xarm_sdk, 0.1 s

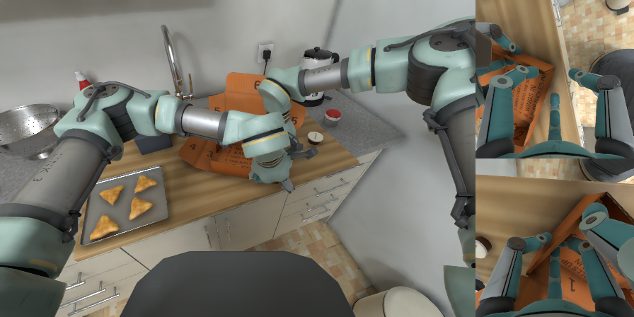R 532 -134 68, -1 -17 -99, 9 98 -17, 2, tips 0 -13 145, 4 5 143, -6 4 144. L 432 -106 94, 32 -27 -91, -81 -58 -11, 54, tips 0 34 147, 33 -18 147, -29 -17 147. Base. Head 0 47. Camera 104 0 523, 68 0 -73, 0 -100 0
right.set_servo_cartesian([532.3, -134.3, 67.7, -170.2, 0.3, 174.7])
right.set_gripper_position(11)
right.move_thumb(0.0, -13.1, 145.3)
right.move_index(4.2, 5.1, 143.5)
right.move_middle(-5.9, 3.9, 143.8)
left.set_servo_cartesian([432.5, -105.8, 94.2, -172.8, -23.6, -57.1])
left.set_gripper_position(321)
left.move_thumb(0.0, 33.7, 146.8)
left.move_index(32.6, -18.3, 146.6)
left.move_middle(-29.0, -16.6, 146.7)
base.move(0.0, 0.0, 0.0)
head.move(0.0, 46.9)

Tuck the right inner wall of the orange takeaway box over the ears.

right.set_servo_cartesian([532.6, -134.5, 68.8, -170.1, 0.2, 174.6])
right.set_gripper_position(133)
right.move_thumb(0.0, 10.1, 130.4)
right.move_index(-20.1, -11.5, 121.1)
right.move_middle(20.1, -12.0, 120.8)
left.set_servo_cartesian([431.1, -103.8, 78.5, -174.2, -20.7, -56.4])
left.set_gripper_position(230)
left.move_thumb(0.0, 33.0, 146.8)
left.move_index(17.6, -13.3, 146.6)
left.move_middle(-29.1, -17.3, 146.3)
head.move(-0.2, 46.9)
